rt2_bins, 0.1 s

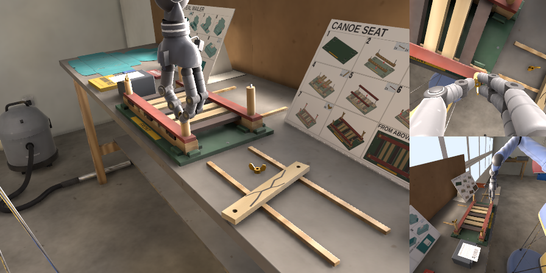R 585 -240 934, -1 0 -100, 33 -94 0, 5, tips 0 -18 176, 15 8 177, -15 11 178. Base. Camera 256 -957 1244, 42 80 -43, 86 -50 -8

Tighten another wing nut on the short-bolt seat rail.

0 128 127 128 128 128 92 255 128 128 128 128 128 128 128 127 127 128 128 128
